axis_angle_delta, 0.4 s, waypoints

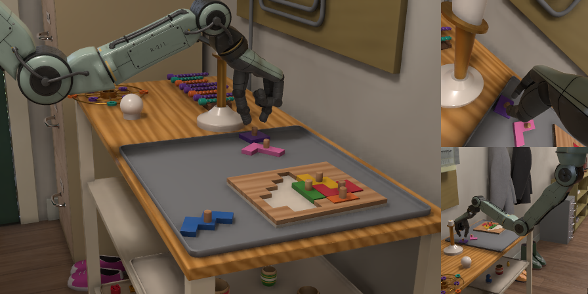R 753 -194 60, 0 0 -100, 99 -13 0, 10, tips 20 36 149, 21 77 150, 8 53 89, -13 48 79. Camera -84 -1263 478, 54 77 -34, 82 -57 1

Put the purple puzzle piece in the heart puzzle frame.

position: 0.0 0.0 -1.9; gripper: 1.0; thumb: 0.0 0.1 0.0; index: 0.0 -0.1 0.0; middle: 0.0 0.0 -0.1; ring: 0.0 0.0 0.0
